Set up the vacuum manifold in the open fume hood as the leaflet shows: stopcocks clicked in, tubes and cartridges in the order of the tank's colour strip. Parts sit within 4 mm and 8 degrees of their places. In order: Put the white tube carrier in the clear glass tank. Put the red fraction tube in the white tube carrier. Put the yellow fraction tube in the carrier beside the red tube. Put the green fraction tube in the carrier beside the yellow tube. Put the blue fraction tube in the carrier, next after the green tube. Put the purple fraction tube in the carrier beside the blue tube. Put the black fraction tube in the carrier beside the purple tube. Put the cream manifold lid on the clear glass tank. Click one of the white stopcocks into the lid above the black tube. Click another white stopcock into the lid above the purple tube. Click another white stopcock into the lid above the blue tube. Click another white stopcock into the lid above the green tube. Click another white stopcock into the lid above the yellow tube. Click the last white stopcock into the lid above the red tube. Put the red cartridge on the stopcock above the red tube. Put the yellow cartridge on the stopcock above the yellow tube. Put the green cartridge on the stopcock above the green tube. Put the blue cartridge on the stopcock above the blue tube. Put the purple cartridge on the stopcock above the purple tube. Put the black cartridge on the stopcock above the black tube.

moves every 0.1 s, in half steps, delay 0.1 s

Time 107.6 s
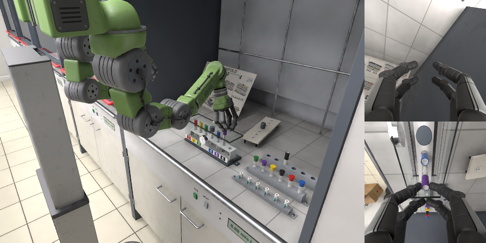C527 R549636497523593473577500564011t519487647i518515647m482509645r482493645e490597454 L450609606518591539408501540029t518522647i518477646m482478646r482522646e414599525

R498532498
R498528498
R500520498
hold
hold
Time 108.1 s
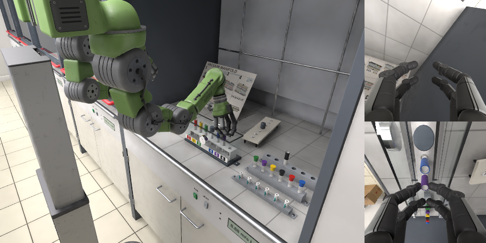C527 R548643497523593473577499564011t519486647i518513647m482509645r482493645e489602454 L450609605518591539408501540029t518522647i518477646m482478646r482522646e414599525

Rt500508497i500493497m500498499r500502499
Ri500492497m500497499
Rt500504499i500496499m500499500
Rt500499500i500501500m500501500r500499500
Ri500502500m500502500r500498500
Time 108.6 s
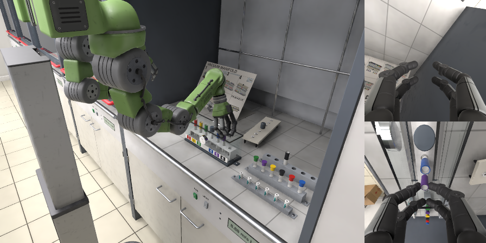C527 R548643497523593473577499564011t519485648i518513647m482508645r482494645e489602454 L450609606518591539408501540029t518522647i518477646m482478646r482522646e414599525

Rt500499499i500503500m500503500r500497500
Rt500499499i500504500m500503500r500497500
R500500496t500498499i500505500m500504500r500497500
Ri500507501m500502501r500497501
Rt500499500i500508501
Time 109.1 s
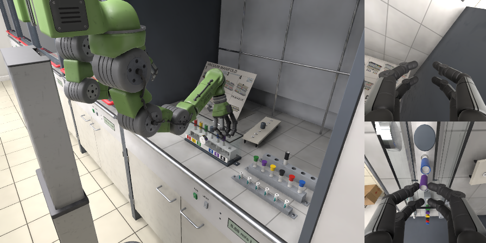C527 R548643497523593473577499564015t519482647i518513646m482512644r482490645e489602454 L450609606518591539408501540029t518522647i518477646m482478646r482522646e414599525

R502490498i500508501
R502472498i500509502m500499500
R506452497t500498500i500512501m500504500r500494500
R509440493498500500500t500499500i500504500m500505501r500493501
R526448482496494496500i500499500m500505501r500494501
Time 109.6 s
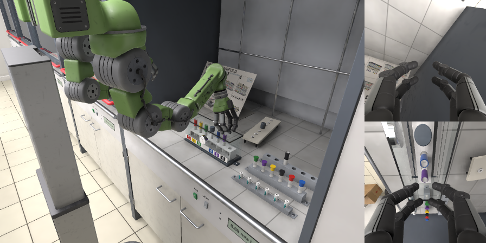C527 R549636497523593473577499564027t519480647i518523647m482515645r482486646e490599454 L450609606518591539408501540029t518522647i518477646m482478646r482522646e414599525

R557472467495484492500i500496500m500503501
R579490459493480491500m500502500r500498500
R586496456493478489500i500498499
R588500456493478489500m500501500r500499500
R588502456493478489500t500501499
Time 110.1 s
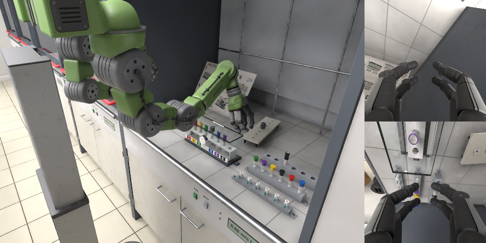C527 R568631488534590472565499576024t519480647i518520647m482519646r482481646e495598452 L450609606518591539408501540029t518522647i518477646m482478646r482522646e414599525

R584506456495476488500
R582510456495476486500
R582516456493476487500
R582520456493476487500
R581524459495478488500
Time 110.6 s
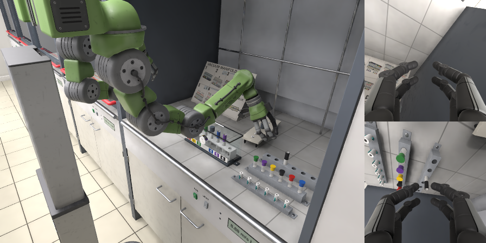C527 R592634477548584475548499588022t519481646i518519646m482519646r482481646e502601447 L450609605518591539408501540029t518522647i518477646m482478646r482522646e414599525

R575528461495478488500
R561526468497480488500
R544522476497486492500
R525512486499492494500
R507504493
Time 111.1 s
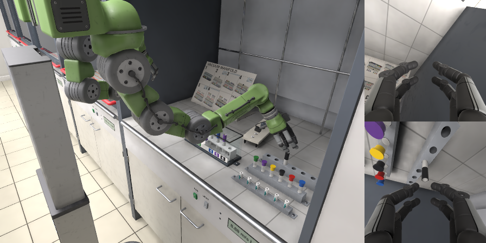C527 R609640468558579479533500594022t519481646i518519646m482519646r482481646e507603442 L450609605518591539408501540029t518522647i518477646m482478646r482522646e414599525

hold
hold
R498510500500498500500e502512502
R500520502
R500524500
